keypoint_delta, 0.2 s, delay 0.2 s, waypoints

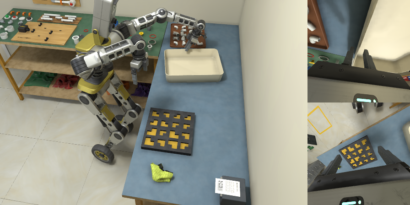R -87 951 1090, 0 100 0, 41 0 91, 110. L 227 1205 1683, -43 90 -5, 1 -5 -100, 28. Base. Camera 1292, -1 73 68, 100 2 0

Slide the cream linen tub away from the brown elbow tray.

R500500500 L482535498502501499502502499 B500500500
